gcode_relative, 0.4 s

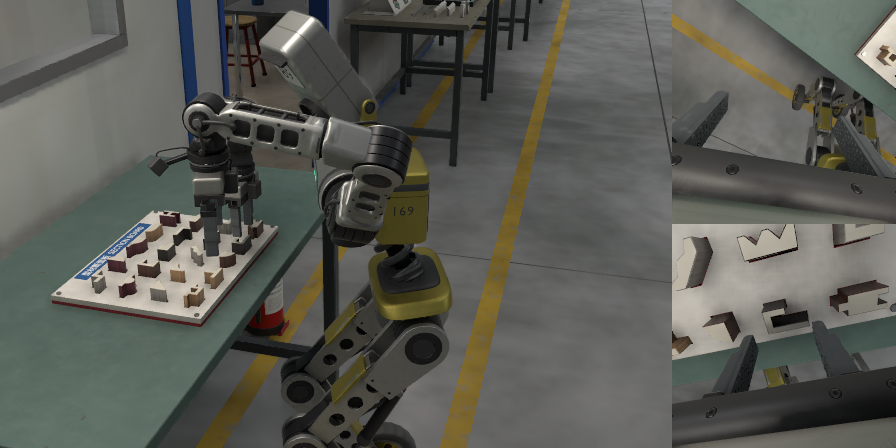R 280 -88 85, 0 0 -100, -35 -94 0, 58. L 303 385 294, 0 0 -100, 0 -100 0, 110. Base. Camera 185 1669 907, -6 -90 -42, -100 7 -1

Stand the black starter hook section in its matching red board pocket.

T1 G91 G1 X13.4 Y61.2 Z43.5 A-0.1 B0.3 C0.0 S96.9
